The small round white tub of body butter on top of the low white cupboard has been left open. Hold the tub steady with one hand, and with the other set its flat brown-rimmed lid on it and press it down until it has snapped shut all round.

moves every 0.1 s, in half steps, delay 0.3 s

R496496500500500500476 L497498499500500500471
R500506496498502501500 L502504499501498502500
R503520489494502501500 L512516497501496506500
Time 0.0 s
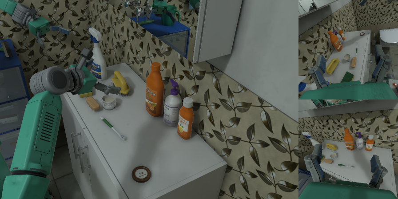C536 R467619443552535578568538438116e429644330 L404629531579529446442510419116e286588590

R511544475489506504500 L531534494503492512500
R519568461481510507500 L549554488506488518500
R523584452477510509500 L556568486506484522500
R525588451476510510500 L559570486507484524500
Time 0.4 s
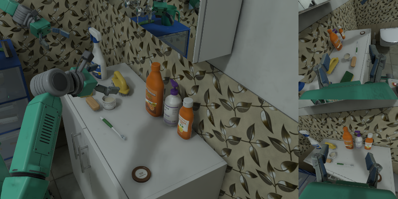C536 R468624441553539575566536435092e427646329 L408633531579533449444508418087e291588589

R522588450476512510500 L559570486507484524500
R522588450476512510500 L559570486507484524500
R521588453476512510500 L557572487507482524500
R522586455475512508500 L556570488507482524500
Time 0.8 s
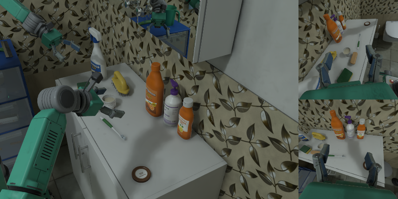C536 R474643431555554563559528424092e421652325 L421648527578548459452504412087e309589587

R524588458476512507500 L554570489507484524500
R525590460477512509500 L554572489509484523500
R528592465476512510500 L553574488508482521500
R531592473476512510500 L551576489506482522500
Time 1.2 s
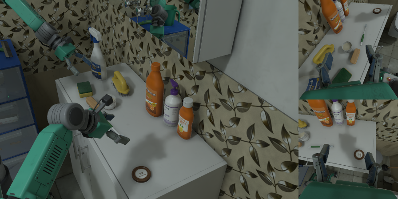C536 R480662421556568548551518416092e417655323 L433664525572563471462500408087e329587575

R529584486477512509500 L544572493506484522500
R528574496481510507500 L536564495507486519500
R520556502484508505500 L524550498505490516500
R512536505488506503500 L514532496503494510500
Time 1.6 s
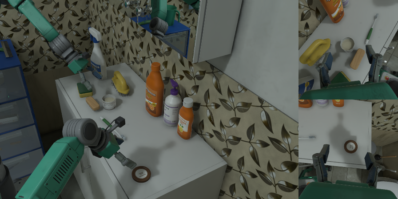C536 R487682415554578531543507410092e419652324 L445680522563576482473499404087e346591561

R505516504 L503514498502496503500
hold
hold
L497498499
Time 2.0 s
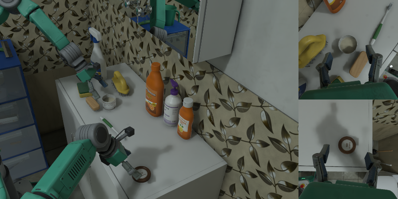C536 R490691416553582522539500408092e425649327 L449688521557581487478500402087e353598559

L498498501
hold
hold
R496492500
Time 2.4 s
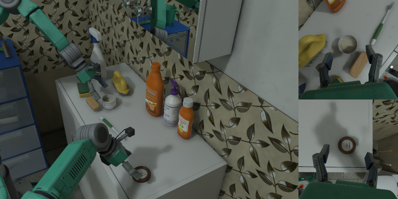C536 R490691416553582522539500408092e425649327 L449689521557581488479500402087e353598558

hold
R496494500
hold
hold
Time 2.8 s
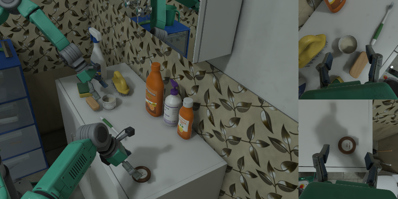C536 R490691416553582522539500408092e425649327 L449688521557581487479500402087e353598559

R507514505 L508514498
R517532509 L519532496
R527550514 L528550493
R530554515501500502500 L533552493
R523542512 L525542492
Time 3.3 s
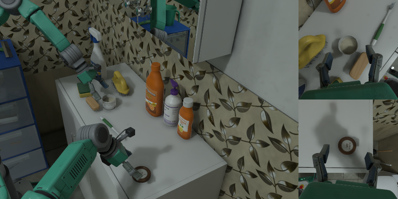C536 R492694417553582522539500408092e427649328 L451692521557581487479500402087e355601558

R513524506 L515524498
R504506502 L504506500
hold
L496496500
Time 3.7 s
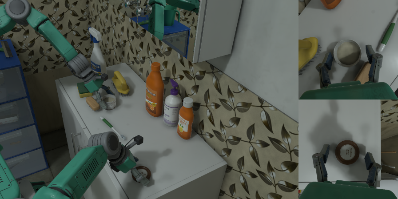C536 R498704419552582522539500408092e431647332 L457701520557581487479500402087e361609555

R497496502500500500463 L496498500500500500467
hold
hold
hold
hold
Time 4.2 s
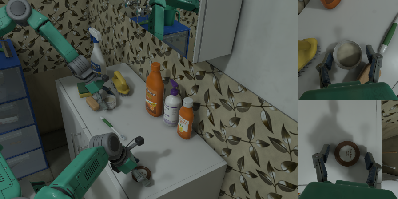C536 R498704419552582522539500408092e432647332 L457701519557581487479500402087e361610555

hold
hold
hold
L496496500500500500490
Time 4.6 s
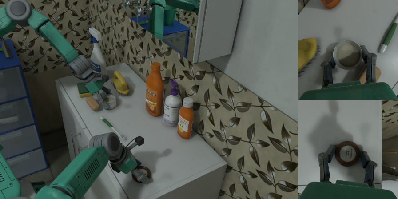C536 R498704419552582522539500408069e432647332 L457701520557581487479500402061e361610555

R497494502 L497496499
R495484507500498500500 L503496498500502500500
R491470517499496498500 L510496497500506500500
R484446537499490498500 L520496495499510498500
R478426554500488500500 L529496495499514498500
R473424569500486500500 L533496493499516498500
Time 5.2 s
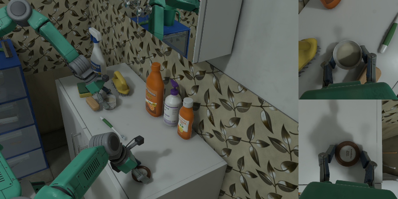C536 R497703420552582523539501408069e432646333 L458701519557581487478500403061e362612556

R469434578500484500500 L533496493500516500500
R467450586500484500500 L527496494502514499500
R465466592500486500500e552468562 L518496494499510498516
R464480597500486500500
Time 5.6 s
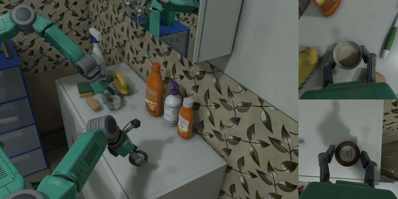C536 R493689432550582527548500412069e439641339 L465701518555581481468500405061e364623560

R462492598500486500500 L500496500
R462496598502484499500
R461500597502484499500 L497496499501502497500
R462500598501486502500 L497498499499508494500
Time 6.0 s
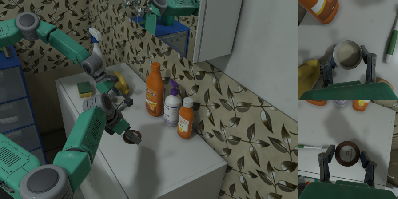C536 R486684451547582532556500417069e450634353 L468701517554581478462499407065e365627560

R462500598500486500500 L496498500495512487500
R461498599500484500500e531488589 L494500501492516482500
R460498598502484499500e525494587 L494498501489520481500
R461498597502484499500e520494590 L494500501488522479500
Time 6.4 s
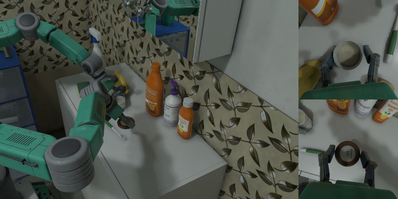C536 R479685472543582537565500424069e458628371 L469701517556579475459500409077e364629562

R463500596502486499500e516492590 L495502503487522478500
R465500592500486500500e511494586 L492502502484520477500
R468500584500488500500e507500579 L492502502482518478500
R472502567502490499500e504506562 L492504502482516478500
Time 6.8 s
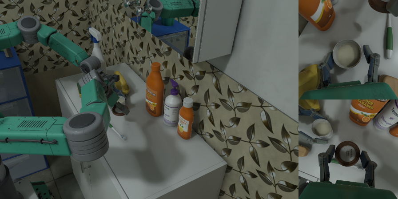C536 R472685493539582541573500431069e463626390 L468702517562568461446500416077e359640571

R476504551503492501500e501502546 L494504501482514478500
R486506531501494502500e501506530 L496504500483510480500
R493506516500496500500 L497502502486506485500
R496506505 L496500500492504491500
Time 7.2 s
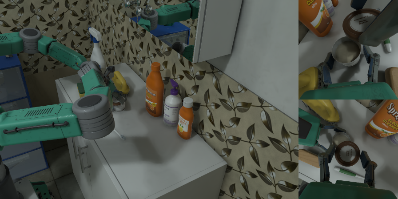C536 R466686509536582544578500438069e463625404 L467703518565553446436500423077e353659577

R497504499
hold
R497498499
hold
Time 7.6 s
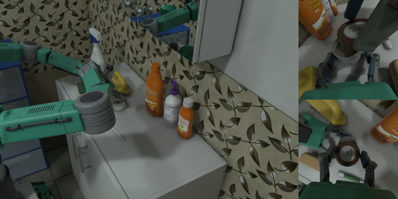C536 R464688512534582545580500439069e463626406 L467704518567542439433500426077e350669576

L497496499500500500477
hold
R497498499
hold
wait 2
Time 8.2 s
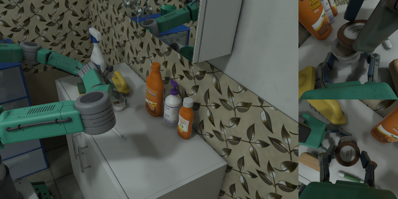C536 R464689512534582545580500439069e463626406 L467704518567542439433500426077e350669576

hold
hold
hold
L497496502500500500490
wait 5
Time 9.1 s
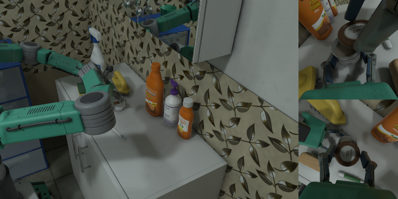C536 R464689512534582545580500439069e463626406 L467704518567542439433500426061e350669576

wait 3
L495492499
L493492500
hold
L496494500
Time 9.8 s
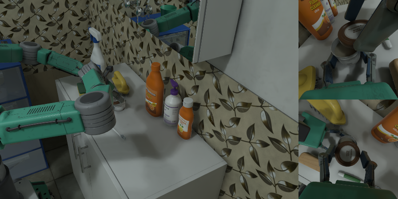C536 R464689512534582545580500439069e463626406 L467704518567542439433500426061e350669576

hold
hold
R502496511
R507496524
R510500529
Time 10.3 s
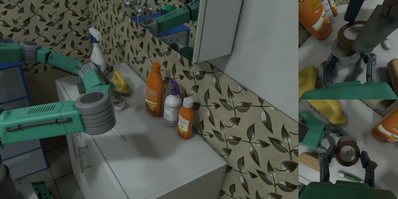C536 R464689512534582545580500439069e463626406 L467704518567542439433500426061e350668577

R510502524
R505504516
R501504506
R498506501
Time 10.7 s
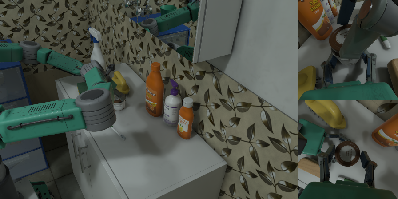C536 R467689517534582545580500439069e463627411 L467704518567542439433500426061e350668577

R497506499
R497506499
R496508500
R496510500
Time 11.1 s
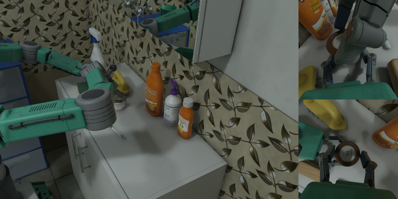C536 R467691518534582545580500439069e463628412 L467704518567542439433500426061e350668577

R496512500
R497512499
R497514499
R497516499
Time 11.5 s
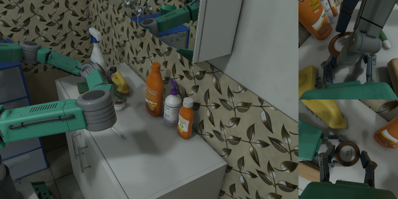C536 R467693518534582546580500439069e463629412 L466704519567543439433500426061e350669577

hold
L497492499499500498500
hold
hold
R496508500
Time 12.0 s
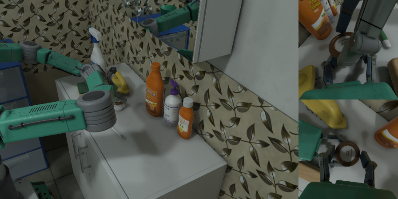C536 R467694518535582546580500439069e464629412 L466704519567543439433500426061e350669577

R494500501498500501513 L497492499499500498521
R494496501
hold
hold
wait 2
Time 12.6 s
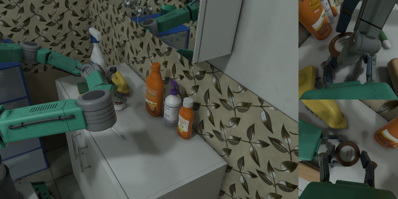C536 R467694518535582545580500439080e463629412 L467704518567542439433500426065e350669577

hold
R493486495 L490492506503500501500
R489472488 L481482516505500504500
R479446475 L461464532507500508500
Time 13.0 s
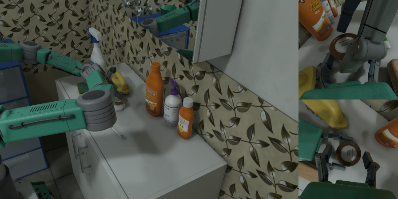C536 R467694518534582545580500439082e463629412 L467704518567542439433500426082e350669577

R469420463 L441446546511500512500
R458408452 L430428550514500515500
R450408446e491462452 L429416541515500517500
R450420446e491470457 L437418527515500517500e469402530
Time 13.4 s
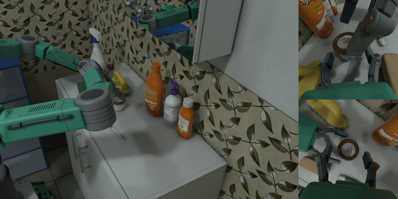C536 R464684513534582546580500439082e463623407 L460698524565548441433500426082e345659585

R455434450 L448424518514502515500e477416516
R465452463 L460440511509502511500e482440508
R474468476 L472462507507502508500
R487482489 L484480505
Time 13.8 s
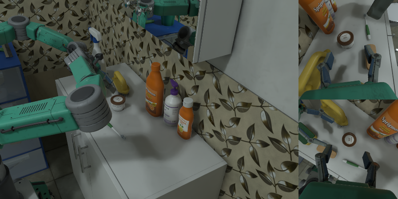C536 R454668502535582546580500439082e461616397 L447682531559561447433501426082e337638592

R494490497 L494490501501500502500
hold
L497496499
hold
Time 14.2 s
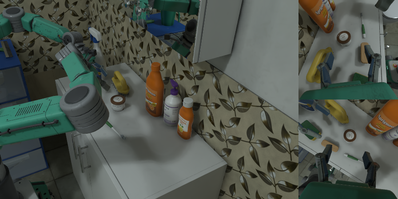C536 R451664499534582545580500439082e460614394 L444677532557564449433500426082e335632593

hold
hold
hold
hold
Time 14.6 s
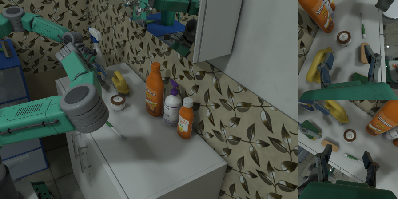C536 R451663499534582545580500439082e460614395 L444677532557564449433500426082e335632593

hold
hold
hold
hold
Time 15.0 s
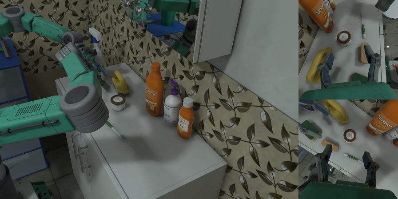C536 R451663499534582545580500439082e460614395 L444677532557564449433500426082e335632593

done
